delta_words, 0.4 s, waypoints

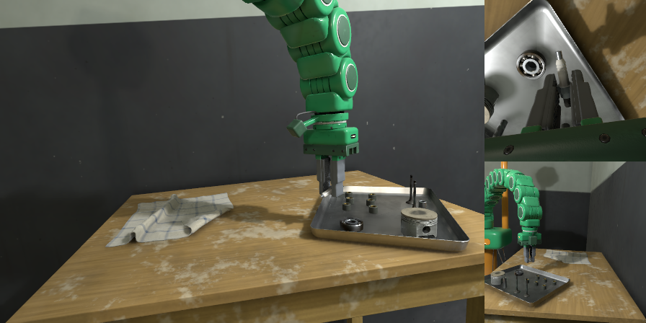R 168 163 551, -1 100 0, -67 0 74, 17. Camera 985, -1 16 99, 100 8 0

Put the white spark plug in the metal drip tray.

R right 25 down 43 away 13 ccw 6 tipright 1 close 17
